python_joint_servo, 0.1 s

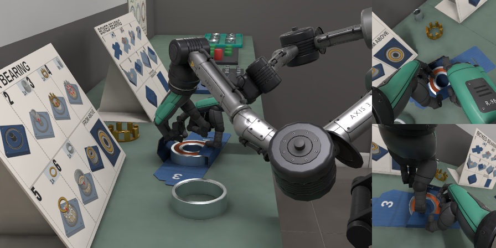R joints 80 11 -90 100 25 -89 110, 500 110 30, 21 21 -95, 95 -27 15, 32, tips 17 16 107, 15 83 110, 6 43 74, -10 40 66, -21 39 60. L joints 51 40 -35 104 58 -94 46, 505 147 57, -36 -26 -90, -93 4 36, 33, tips 15 -7 118, 17 -68 116, 6 -44 75, -10 -40 66, -21 -39 60. Torso joints 230. Base. Camera 161 1061 426, 34 -88 -32, -93 -36 -1
right.servo_j([1.398, 0.184, -1.571, 1.751, 0.428, -1.559, 1.918])
right.gripper.move(0.032)
right.move_thumb(0.017, 0.016, 0.107)
right.move_index(0.015, 0.083, 0.110)
right.move_middle(0.006, 0.043, 0.074)
right.move_ring(-0.010, 0.040, 0.066)
right.move_little(-0.021, 0.039, 0.060)
left.servo_j([0.898, 0.691, -0.619, 1.818, 1.019, -1.639, 0.802])
left.gripper.move(0.033)
left.move_thumb(0.015, -0.007, 0.118)
left.move_index(0.017, -0.068, 0.116)
left.move_middle(0.006, -0.044, 0.075)
left.move_ring(-0.010, -0.040, 0.066)
left.move_little(-0.021, -0.039, 0.060)
torso.move(0.230)
base.move(0.000, 0.000, 0.000)

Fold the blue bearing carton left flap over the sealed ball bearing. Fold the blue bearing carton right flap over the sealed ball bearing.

right.servo_j([1.393, 0.180, -1.581, 1.743, 0.418, -1.556, 1.923])
right.gripper.move(0.014)
right.move_thumb(0.016, 0.029, 0.105)
right.move_index(0.017, 0.066, 0.106)
right.move_middle(0.006, 0.043, 0.071)
right.move_ring(-0.010, 0.040, 0.063)
right.move_little(-0.020, 0.039, 0.057)
left.servo_j([0.874, 0.700, -0.618, 1.833, 1.001, -1.610, 0.808])
left.gripper.move(0.042)
left.move_thumb(0.014, -0.007, 0.118)
left.move_index(0.015, -0.085, 0.119)
left.move_ring(-0.010, -0.041, 0.066)
